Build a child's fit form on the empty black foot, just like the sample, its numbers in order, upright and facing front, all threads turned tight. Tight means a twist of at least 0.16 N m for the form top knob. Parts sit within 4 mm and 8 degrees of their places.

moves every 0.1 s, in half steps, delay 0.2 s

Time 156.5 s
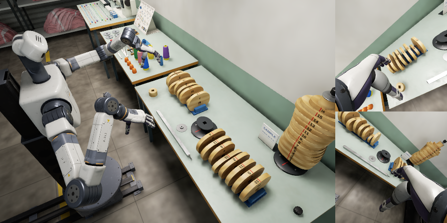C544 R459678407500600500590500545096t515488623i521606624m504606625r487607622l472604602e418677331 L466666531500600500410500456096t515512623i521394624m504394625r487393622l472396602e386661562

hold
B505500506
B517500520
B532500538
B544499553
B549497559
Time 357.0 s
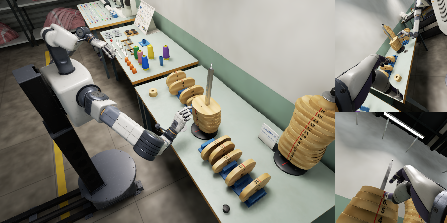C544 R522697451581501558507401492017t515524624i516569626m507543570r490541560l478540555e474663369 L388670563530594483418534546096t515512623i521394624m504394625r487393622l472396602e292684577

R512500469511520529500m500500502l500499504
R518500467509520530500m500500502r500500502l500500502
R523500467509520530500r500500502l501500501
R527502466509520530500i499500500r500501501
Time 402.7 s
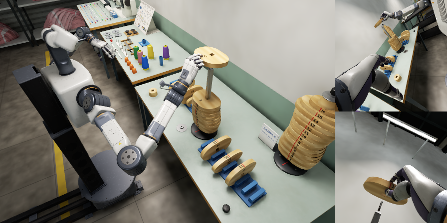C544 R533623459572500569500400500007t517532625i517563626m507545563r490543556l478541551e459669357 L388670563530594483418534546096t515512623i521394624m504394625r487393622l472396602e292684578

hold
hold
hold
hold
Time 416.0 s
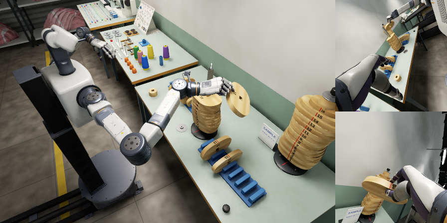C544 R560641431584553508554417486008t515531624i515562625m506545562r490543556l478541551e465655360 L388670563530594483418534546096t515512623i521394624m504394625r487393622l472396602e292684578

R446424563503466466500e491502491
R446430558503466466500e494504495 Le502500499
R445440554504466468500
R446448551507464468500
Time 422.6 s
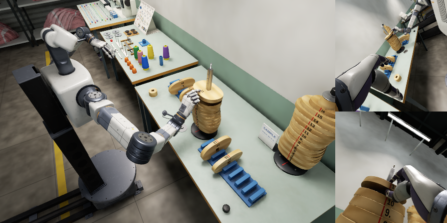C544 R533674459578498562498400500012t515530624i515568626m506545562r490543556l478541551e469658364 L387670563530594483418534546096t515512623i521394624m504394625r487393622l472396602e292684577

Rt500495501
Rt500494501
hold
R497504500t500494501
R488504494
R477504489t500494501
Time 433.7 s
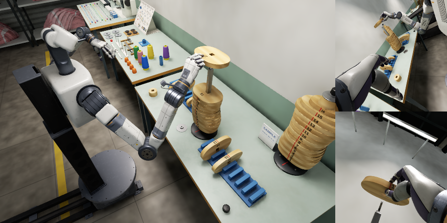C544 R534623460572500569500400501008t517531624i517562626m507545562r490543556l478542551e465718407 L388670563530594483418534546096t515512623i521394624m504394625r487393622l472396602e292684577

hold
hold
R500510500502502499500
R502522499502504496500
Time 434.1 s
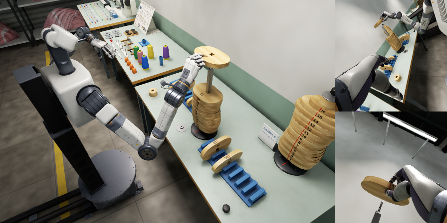C544 R534623460572500569500400501008t517531624i517562626m507545562r490543556l478542551e465718407 L388670563530594483418534546096t515512623i521394624m504394625r487393622l472396602e292684577

R502530499
R502532499500502497500
R500534497500502497500
R500536500
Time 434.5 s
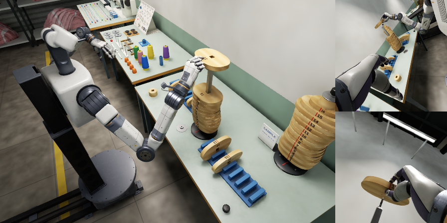C544 R535628460574499568498400500008t517531624i517562626m507545562r490543556l478542551e461721404 L388670563530594483418534546096t515512623i521394624m504394625r487393622l472396602e292684577

R500536500
R500534500
R500528500e481500470
R500522500
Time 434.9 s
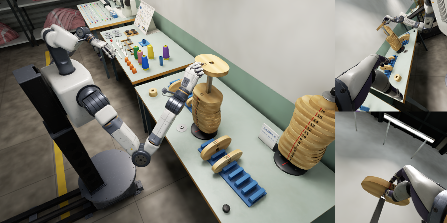C544 R535635459574498567498400500008t517531624i517562626m507545562r490543556l478542551e455722397 L388670563530594483418534546096t515512623i521394624m504394625r487393622l472396602e292684577

R500512500
hold
R498500501
hold
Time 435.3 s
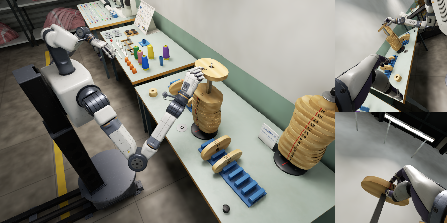C544 R535640459574498567498400500008t517531624i517562626m507545562r490543556l478542551e453722393 L388670563530594483418534546096t515512623i521394624m504394625r487393622l472396602e292684577

hold
hold
R497510500
R499526498e484496474
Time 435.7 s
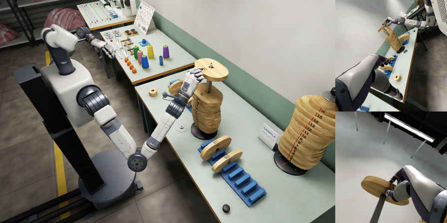C544 R535640459574498567498400500008t517531624i517562626m507545562r490543556l478542551e453722393 L388670563530594483418534546096t515512623i521394624m504394625r487393622l472396602e292684577

R499544498e468534535
R500556500
R498568504
R497578502
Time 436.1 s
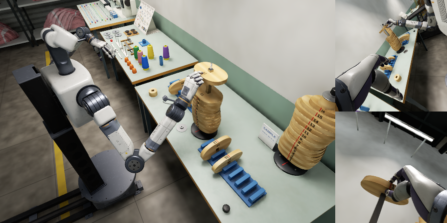C544 R535649459574498567498400500008t517531624i517562626m507545562r490543556l478542551e446728399 L388670563530594483418534546096t515512623i521394624m504394625r487393622l472396602e292684577

R496574498
R496560498
R497544500e474512526
R498530501500498500500e485506506
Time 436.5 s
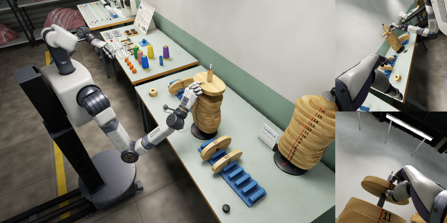C544 R534664459574498567498400499008t517531624i517562626m507545562r490543556l478542551e435737417 L388670563530594483418534546096t515512623i521394624m504394625r487393622l472396602e292684577

R499518498e492502499
hold
hold
Rt501518494i502479492
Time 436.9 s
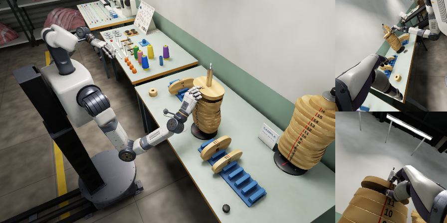C544 R534668459574498568498400499008t516531624i517562626m507545562r490543556l478542551e433737418 L387670563530594483418534546096t515512623i521394624m504394625r487393622l472396602e292684577

Rt500508498i500490497
Rt500499500i501500500
Rt500497500i501502500
Rt500495500i501504500
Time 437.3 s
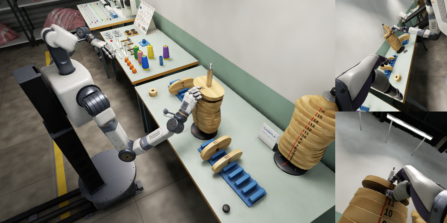C544 R534668459574498568498400500009t516531625i516564626m507545562r490543556l478542551e433737418 L387670563530594483418534546096t515512623i521394624m504394625r487393622l472396602e292684577

Rt500493500i500505500m500499504r500499502l500499501
Rt499493500i499504499m500499506r500498506l501498505
Rt498493500i499501499m500500506r500499504l500499504
Rm500500506r500497504l501498504
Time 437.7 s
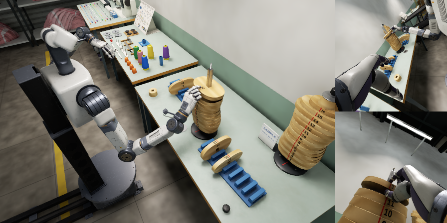C544 R534668459574498568498400500014t517528624i516569626m507544566r490542558l478541552e433737417 L387670563530594483418534546096t515512623i521394624m504394625r487393622l472396602e292684577

Rt497493500m499499505r500498504l501498503
Rm499500502l501499503
R498504497t497493501m500500502
R487504492t498492501m500500502r500500502l500500501
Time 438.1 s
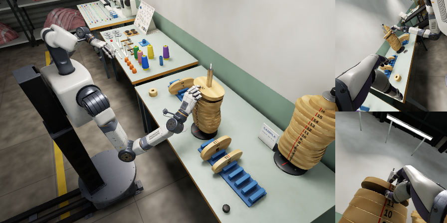C544 R534668459574498568498400499014t516527623i516569625m506544572r490539564l479538557e433737417 L387670563530594483418534546096t515512623i521394624m504394625r487393622l472396602e292684577

R476504487l500500501
R471504484t499494501r500501501l500500501
R472502485494498499500i499500500r500501501
R477500485490494500500t500502500
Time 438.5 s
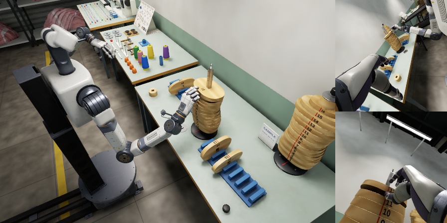C544 R529669457574498568498400500021t514520625i516569625m506544574r490540565l478539559e429738416 L388670563530594483418534546096t515512623i521394624m504394625r487393622l472396602e292684577

R485502479480490500500t501505500
R493506473473486500500t501505499
R502512464468482500500t501504500e524466407
R508518463466482500500t501502500
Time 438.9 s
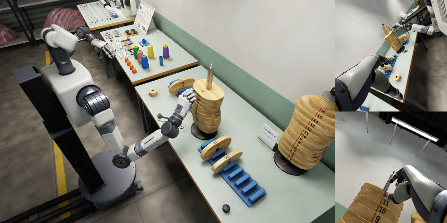C544 R525670452569508572497401513018t514523625i515569625m506544574r490540566l478539559e429735403 L387670563530594483418534546096t515512623i521394624m504394625r487393622l472396602e292684577

R514520461466482500500
R517522461466482500500
R519524462466482500500
R522524462466482500500
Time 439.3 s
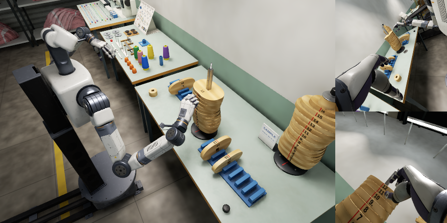C544 R527675444559527576493408538016t515525625i515569625m506544574r490540566l478539559e436727386 L387670563530594483418534546096t515512623i521394624m504394625r487393622l472396602e292684577

R527526461464484501500
R529528465464484501500
R530528466467482502500e543438457
R531530468467482502500
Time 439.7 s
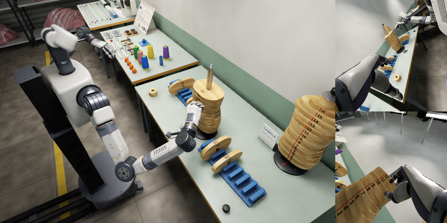C544 R532681436549547574488420559016t515525625i515569625m506544574r490540566l478539559e445716376 L387670563530594483418534546096t515512623i521394624m504394625r487393622l472396602e292684577

R534532471464484501500
R535534473463484500500
R533534474466484500500
R534536476466484500500
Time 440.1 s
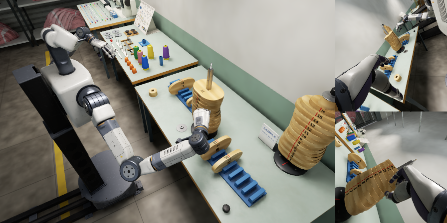C544 R539689429539565565479438575016t515525625i515569625m506544574r490540566l478539559e455702370 L387670563530594483418534546096t515512623i521394624m504394625r487393622l472396602e292684577

R537536476464484498500
R537536479464482498500
R535538480466482500500
R533540481466484500500
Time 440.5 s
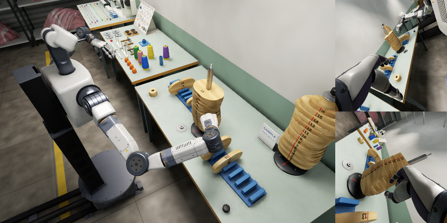C544 R546697423532580550468459585016t515525625i515569625m506544574r490540566l478539559e465688369 L387670563530594483418534546096t515512623i521394624m504394625r487393622l472396602e292684577

R532540482464484498500
R530542484464484498500
R525542487466484500500
R520542493467484499500
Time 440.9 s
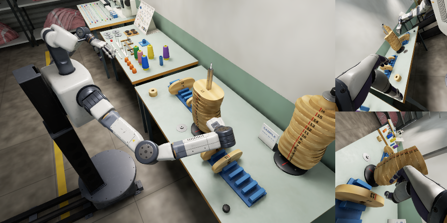C544 R553707418528591532457482589016t515525625i515569625m506544574r490540566l478539559e475678375 L387670563530594483418534546096t515512623i521394624m504394625r487393622l472396602e292684577

R513532498473486500500
R506522501481490501500
R501510502490496500500
R500504500
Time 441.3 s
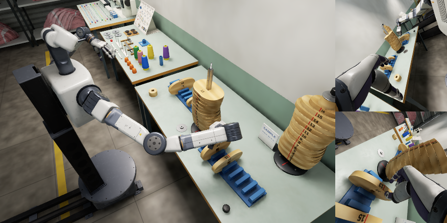C544 R556714417525595517448498586016t515525625i515569625m506544574r490540566l478539559e481677383 L388670563530594483418534546096t515512623i521394624m504394625r487393622l472396602e292684577

hold
hold
hold
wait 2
R501508502
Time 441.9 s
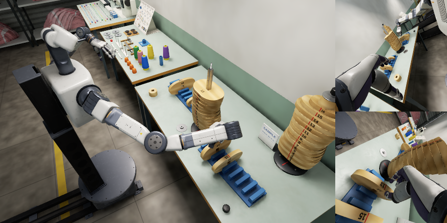C544 R556714417525596515448500586016t515525625i515569625m506544574r490540566l478539559e481677383 L388670563530594483418534546096t515512623i521394624m504394625r487393622l472396602e292684577

R501518502
R501528502
R500532500
R500528500
R500518500
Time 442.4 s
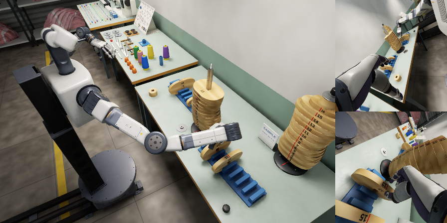C544 R556719417525596515448500585016t515525625i515569625m506544574r490540566l478539559e481679384 L388670563530594483418534546096t515512623i521394624m504394625r487393622l472396602e292684577

R500508500
hold
hold
Rt500505500i500496500
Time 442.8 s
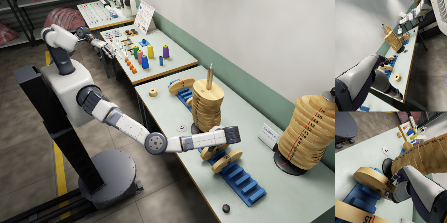C544 R556722417525596515448500586016t515525625i515569625m506544574r490540566l478539559e481680384 L387670563530594483418534546096t515512623i521394624m504394625r487393622l472396602e292684577

hold
Rt500505500i500495500
Rt500505500i500495500
Rt500501500i500495500
Rt501505498i501495498
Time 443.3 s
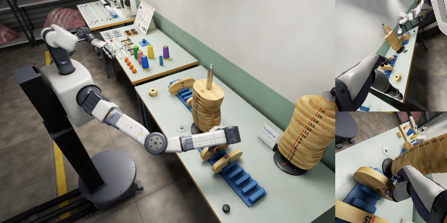C544 R556722417525596515448500586010t515530625i515565625m506544574r490540566l478539559e481680384 L388670563530594483418534546096t515512623i521394624m504394625r487393622l472396602e292684577

Rt501514496i502488496m500500498r500500497l501501498
Rt502522492i503482493m500500497
Rt502522492i503481493m500500497r500500497l501501497
Ri503480493m500500497r500500497
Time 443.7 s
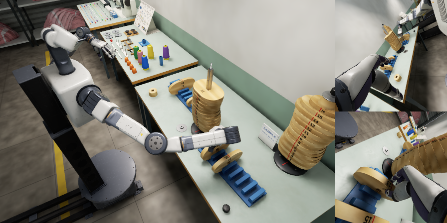C544 R556722417525596515448500586007t515531624i515563625m506544572r490540564l479539558e481680384 L388670563530594483418534546096t515512623i521394624m504394625r487393622l472396602e292684577

Rm500500497r500500497l500500498
Rt502520493m500500497r500500497l500500498
R500498500m500500497r500500497l500500498
R500486500
